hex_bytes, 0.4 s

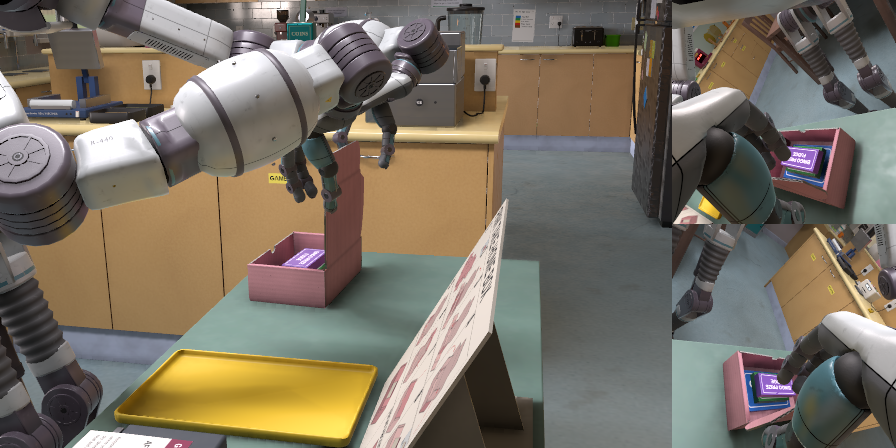R -37 281 1218, 12 97 19, -60 -8 80, 50, tips 22 22 153, 30 93 155, 6 93 154. L 55 278 1511, -1 97 -25, 91 11 39, 50, tips 21 -23 153, 30 -93 155, 6 -93 154. Base. Camera 1269, 0 26 97, 100 2 0

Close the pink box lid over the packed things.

6F48FF9EF7F58257C592E80080080080080080080080080070E6CBA078097F97FE950800800800800800800800800800800800800
